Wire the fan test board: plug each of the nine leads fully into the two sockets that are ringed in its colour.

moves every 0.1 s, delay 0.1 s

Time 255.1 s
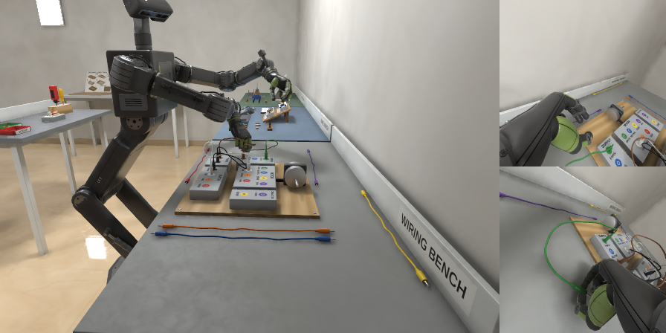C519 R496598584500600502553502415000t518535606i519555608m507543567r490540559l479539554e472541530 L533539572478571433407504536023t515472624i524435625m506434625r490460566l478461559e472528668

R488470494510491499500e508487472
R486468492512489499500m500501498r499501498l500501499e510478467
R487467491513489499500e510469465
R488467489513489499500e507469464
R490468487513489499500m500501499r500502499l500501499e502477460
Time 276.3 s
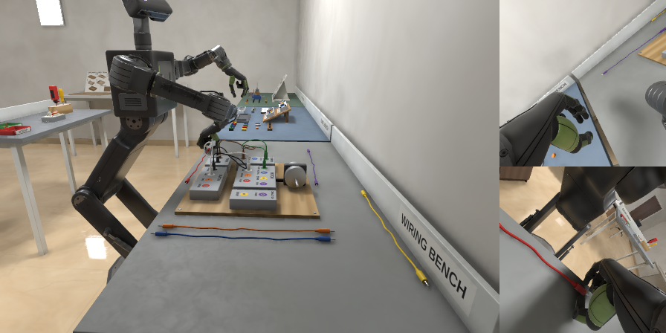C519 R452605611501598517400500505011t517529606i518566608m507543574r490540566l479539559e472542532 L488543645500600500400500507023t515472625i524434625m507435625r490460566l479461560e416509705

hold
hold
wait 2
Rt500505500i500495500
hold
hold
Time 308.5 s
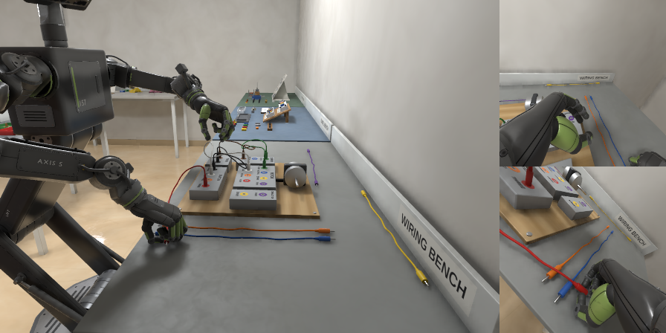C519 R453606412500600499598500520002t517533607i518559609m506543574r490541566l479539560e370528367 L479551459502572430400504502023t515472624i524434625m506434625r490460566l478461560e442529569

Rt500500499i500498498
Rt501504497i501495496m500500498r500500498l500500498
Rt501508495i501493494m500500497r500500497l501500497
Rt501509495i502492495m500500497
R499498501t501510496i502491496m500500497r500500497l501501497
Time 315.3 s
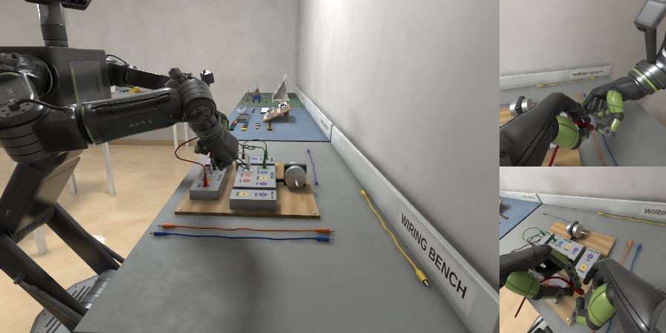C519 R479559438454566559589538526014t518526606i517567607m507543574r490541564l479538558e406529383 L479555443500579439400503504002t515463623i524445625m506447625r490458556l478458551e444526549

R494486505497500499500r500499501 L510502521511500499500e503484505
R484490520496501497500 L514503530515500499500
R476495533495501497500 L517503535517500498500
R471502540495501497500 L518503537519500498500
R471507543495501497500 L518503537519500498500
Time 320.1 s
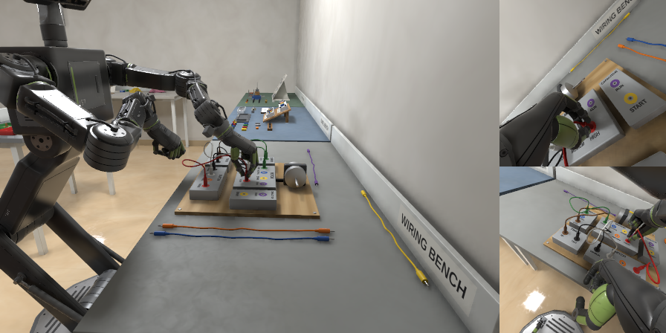C519 R430582510476591533597523507014t518526606i517567607m507543574r490540566l479538559e424546416 L500587484506599508400505507000t515462623i524445625m506448624r490458556l478458551e444522551

L497510503
L497510503501500502500
hold
hold
R500491501e504493501 Lt501486495i497510497r500499500
R500482501e507488502 L498509503t501491497i498505498m500502499r500500502l500501501
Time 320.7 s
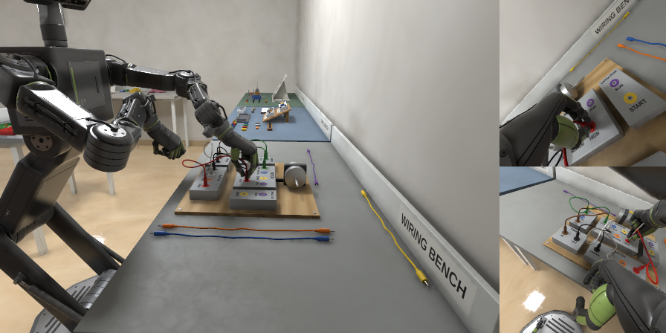C519 R430582510476591533597523507014t518526606i517567607m507543574r490540566l479538559e424546416 L500587484505599508400505507000t516461623i524444625m506448624r490458556l478458551e444522551

R500470501 L498508502t500502500i500497499m501493500r500502506l501502506
R499463501 L498507502t500509502i500492500m501488502l501502505
R499467501 L498505502t499511502i500491500m501487502r500502507
R499477501 L499498500i499493500m500491501l500500502
R498488501 L499494499t500504500i500497500m500497500
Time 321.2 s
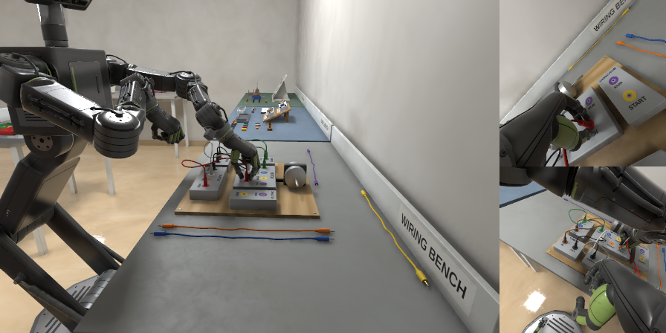C519 R430567510476591533597523507014t518526606i517567607m507543574r490540566l479538559e429538419 L500589484504600509400504507016t515468624i524437625m507437625r490460562l479461556e444523551

L499494499r500500502l500500502
R498499500 L499494499i500501500
L499492500l501500502
L498485500
L496476501
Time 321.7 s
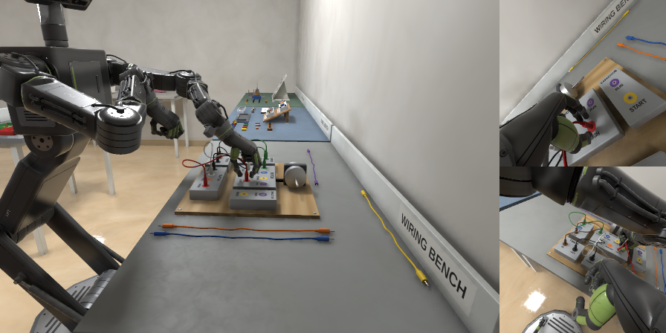C519 R430564510476591533597523507014t518526606i517567607m507543574r490540566l479538559e430537420 L500587484504599509400504507023t515472624i524434625m507434625r490460566l478461558e444522551

L494467501
L493461501
L492457501e502475504
L492456501
L492456501
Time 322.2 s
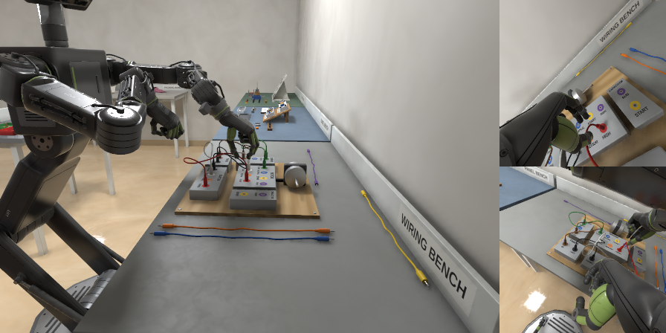C519 R430564510476591533597523507014t518526606i517567607m507543574r490540566l479538559e430537420 L497569484504600509400504507023t515472624i524435625m507434625r490460566l479461559e445512554

L494458501
L500466501500500500500
L506476500500500499500
L510489499
L511498499499500499500
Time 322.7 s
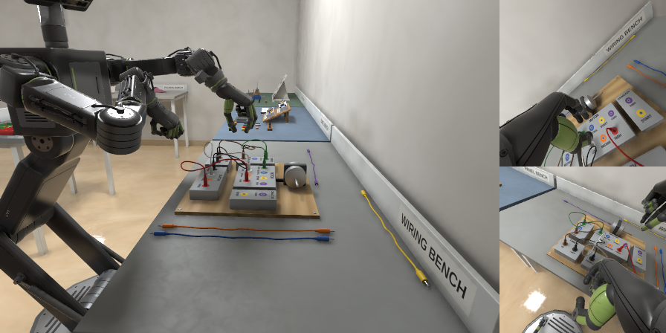C519 R430564510476591533597523507014t518526606i517567607m507543574r490540566l479538559e430537420 L497550484505599509400504507023t515472624i524435625m507434625r490460566l479461559e445503555

hold
L501499501
hold
hold
hold
L499500500
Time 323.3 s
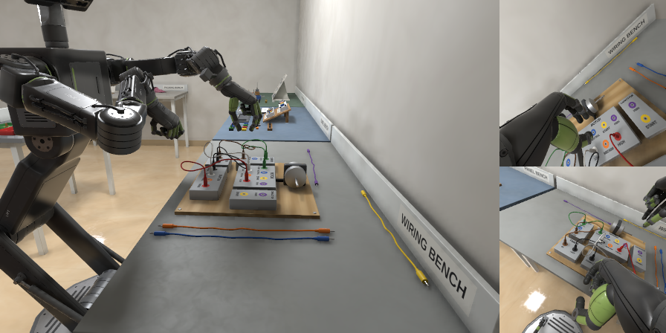C519 R430564510476591533597523507014t518526606i517567607m507543574r490540566l479538559e430537420 L500549484506600508400505507023t515472624i524435625m507434625r490460566l479461559e445503554

L499500499
L499501499
hold
hold
hold
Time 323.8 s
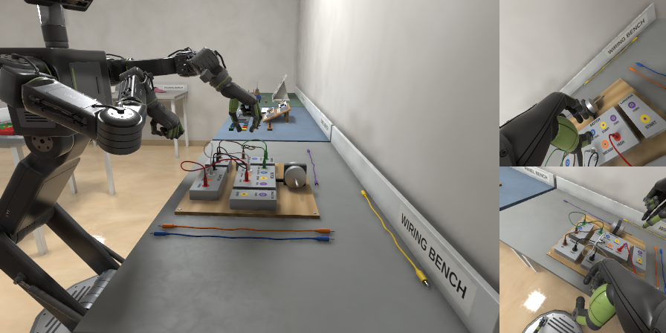C519 R430564510476591533597523507014t518526606i517567607m507543574r490540566l479538559e430537420 L500550483506600508400505507023t515472624i524435625m507434625r490460566l479461559e445504554

B502500500
B508500500
B517500500
B527500500
R503500500500500501500 B535500500
B542500500
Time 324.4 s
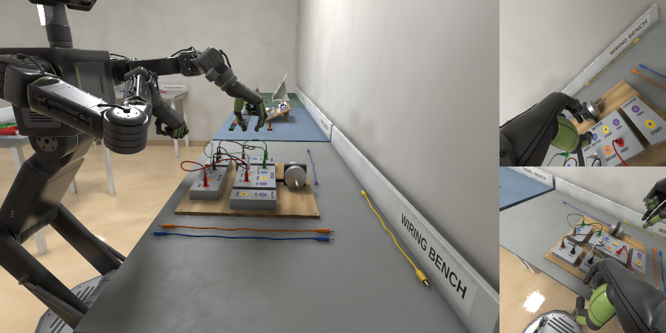C519 R436564509477591533597522507014t518526606i517567607m507543574r490540566l479538559e436537419 L506549483506599508400506507023t515472624i524435625m507434625r490460566l479461559e452504553

B548500500
L499499500 B551500500
B552500500
B551500500
B549500500
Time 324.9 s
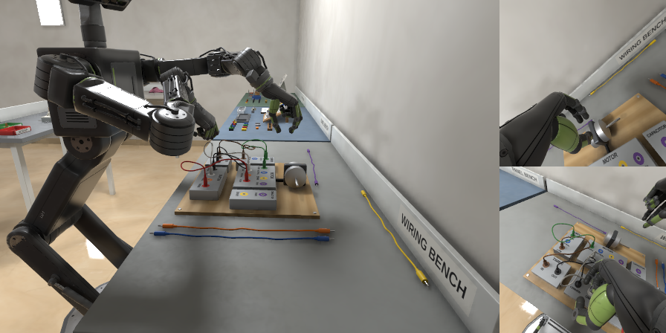C519 R463564508476591533597523507014t518526606i517567607m507543574r490540566l479538559e462537418 L533550481506600508400505507023t515472624i524435625m507434625r490460566l479461559e477504551

B545501500
B539501500
B532500500
B524500500
B515500500
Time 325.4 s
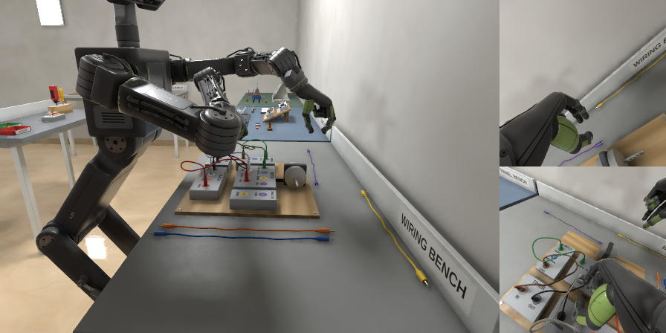C519 R486564507475591533597524507014t518526606i517567607m507543574r490540566l479538559e486537416 L556550480506600508400505507023t515472624i524435625m507434625r490460566l479461559e501503550

hold
hold
B500500500
Lt500501500i500497501m500501500
Lt500511502i499487503m499509494
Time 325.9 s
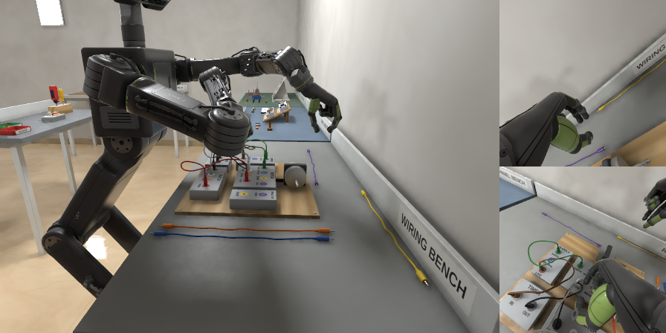C519 R489564506476591533597523507014t518526606i517567607m507543574r490540566l479538559e490537416 L559549480506599508400506507023t515472624i524435625m507434625r490460566l479461559e504503550

Lt500525502i496473502m498519476
Lt500534500i496468499m499520460
Lt500530497i493473496m500512460
Lm500503477
Lm501502491
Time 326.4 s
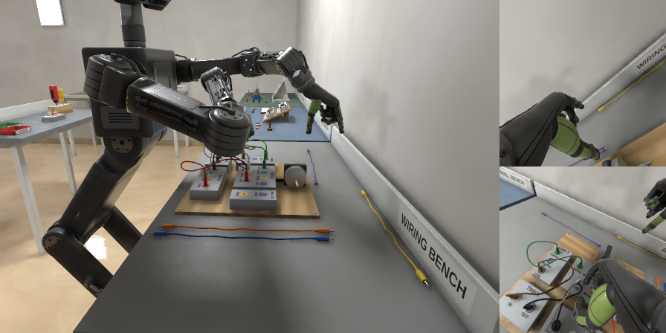C519 R490564506476591533597523507014t518526606i517567607m507543574r490540566l479538559e490537416 L560550479506600508400505507061t515505625i519400626m505457586r490460566l479461559e505504550

Lm501500495
Li499498499
hold
Rt500499502i500502504m499500502
Rt500492511i500511513m499502516
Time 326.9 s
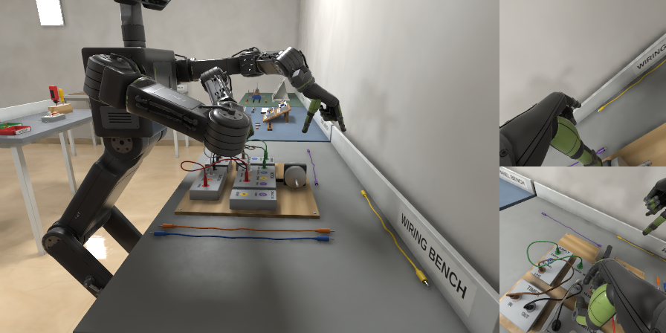C519 R490564506476591533597523507014t518526607i517568608m507543574r490540566l479538559e490537416 L560550480506600508400505507070t515512623i515397625m506457574r490460566l479461559e505504550

Rt500478517i501526517m498515537
Rt500469515i505532512m499547547
Rt500470506i505525503m501559533
Rt498483500i505512499m502543513
Rt497492498i503503499m502523501
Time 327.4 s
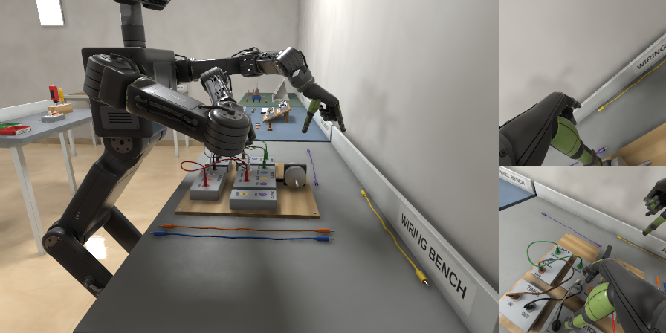C519 R490564506476591533597523507090t518493624i521604625m505593626r490540566l479538559e490537416 L560550480506600508400505507070t515512623i515397625m506457574r490460566l479461559e505504550

Rt498497499
hold
hold
R502497496t500504501i500498500m500497500 L500501508t500494502i500503501
R505495490499500499500t500512501i500489500m500488499 L501504518t500484501i500512501
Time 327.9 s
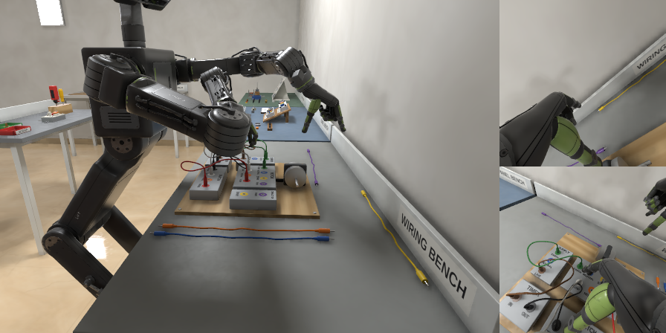C519 R490564506476591533597523507096t515488623i524603625m507606626r490540566l479538559e490537416 L560550480506600508400505507070t515512623i515398625m506457574r490460566l479461559e505504550

R510491483498501498500t500512501m500489500 L502508531
R514488476497501498500t500513500i500493499m500488500 L503511541499501501500t500490498i500509497
R515487471496501498500t499512500i500492499m500488500 L504512549t500493494i500508489e493507544
R515487469496501498500t499513500i500489500m500488500 L504513551t501490487i501511482e490505544
R514487468496501497500t500514500i500488500m500488500 L504512552499500500500t501489484i501510485
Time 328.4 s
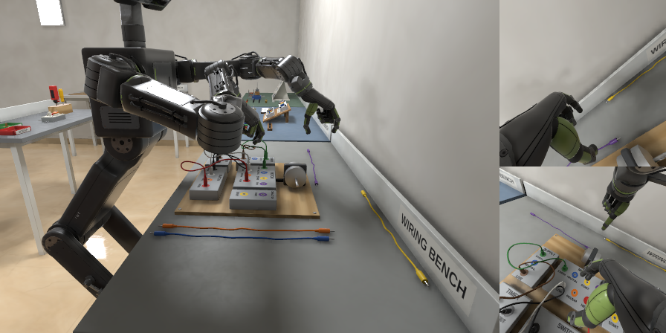C519 R497559494479593529598520504066t515507624i523588625m507588625r490540566l479538559e487533406 L562556500505600507400504507042t515493621i515416619m506457574r490460566l479461559e503507566

R514487468496501497500t500511500i500488500m500488500 L504512552499500501500t501490488i501510492
R513487467496501498500t500510500i500488500m500488500 L504511552499501501500t501489493i501511498
R511488466496501498500t500509500i500488500m500488500 L504512551499501501500t500490498i501511500
R509488465496501497500t500509500i500495500m500495500 L504511551t501491499i501505500e480506534
R508489465496501497500t500503500i500495500m500495500 L504511552499500501500t499500500i500500499e480502531
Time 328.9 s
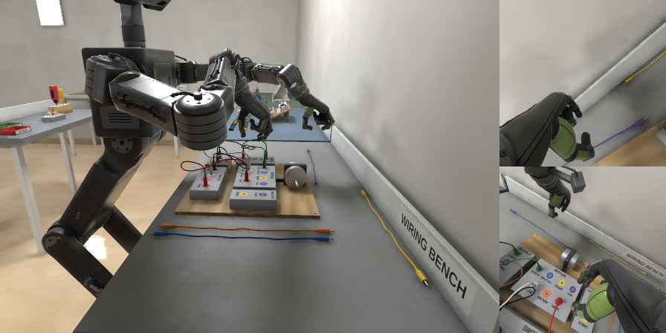C519 R505553475484596522599516501030t515523624i523569626m507569625r490540566l479538559e480527392 L564563528504600505400503508016t517476606i517433608m506457574r490460566l479461559e494512589

R507489464496501498500t500503500m500497500e479489474 L504511552t500501499i501503498m500500499r500499498l500500499
R505490464496501498500t500502499l500501500 L504512551499501500500t500501500i500502500m499500500r500499500l500500501
R504490464496501497500t501509498i500495499m500495499r500501498l500501498 L504512551499501500500t501497500l500500501
R501492464496501498500t500503499i500498499m500498499r500501500l500501500 L504513551i499499501m500500501r500500501l500500501
R499492463496501498500t501507499i500496499m500496499r500500498l501500499 L505512551499500501500t500497499i500504499m500500499r500500499l500500499
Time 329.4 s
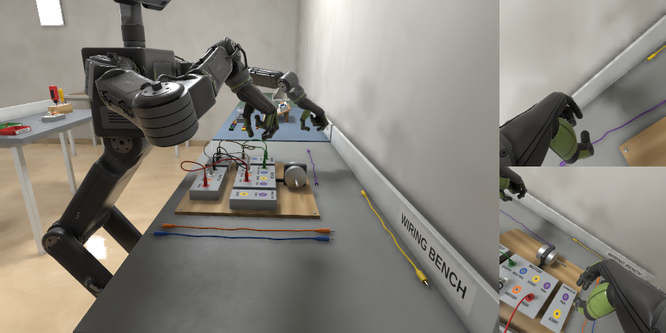C519 R508548455489598516599511498018t515531623i523564625m506564625r490540565l478539558e468521379 L567570557503600503400502509013t517474606i518435607m506457574r490459566l479461560e483514604

R497493462496501497500t500496501i500502500m500502500r500500501l501500501 L504514551t500498500i500500501m500499500r500501500l501500500
R495493462497501497500i500502501 L504515550t500498499i501503499m500500499r500500499l500500499
R493494463497501498500m500503501l500500501 L504516549499501500500t500500501i500498501m500500501r500500501l500500501e489505508
R491495463496501498500 L504517549i500499500e494503505
R490496463496501498500 L504520549e495507503
